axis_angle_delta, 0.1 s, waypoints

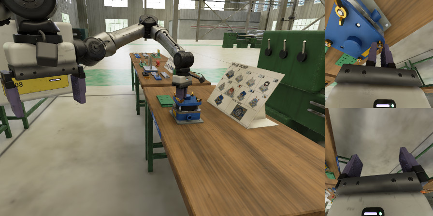R 519 -78 1131, 0 0 -100, 0 -100 0, 94. L 301 559 962, -1 0 -100, 6 -100 0, 14. Camera 911 -175 1256, -66 66 -36, 70 72 2

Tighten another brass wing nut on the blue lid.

right position: 0.1 0.1 0.1; rotation: 0.01 0.00 -1.00 0.3
left position: 0.0 -0.1 -0.7; rotation: -0.01 -0.05 1.00 5.2
